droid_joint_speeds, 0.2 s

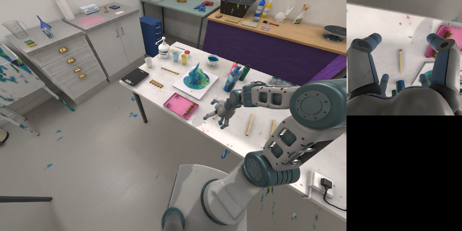R joints 38 -63 7 135 -1 20 -9, 509 47 131, 27 13 -95, 79 53 30, 146, tips 0 -83 157, 82 0 158, 0 82 157, -83 0 157. Torso joints 576. Base. Head 17 56. Camera 7 184 776, 54 16 -83, 29 -96 0

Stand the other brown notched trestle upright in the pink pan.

[0.01, 0.01, 0.02, 0.00, -0.01, -0.01, -0.02, 0.09, 0.000, 0.000, 0.000, 0.000, 0.000, 0.000, 0.000, 0.000, 0.000, 0.000, 0.000, 0.000, 0.000, -0.112, -0.002, 0.22, 0.00, 0.00]
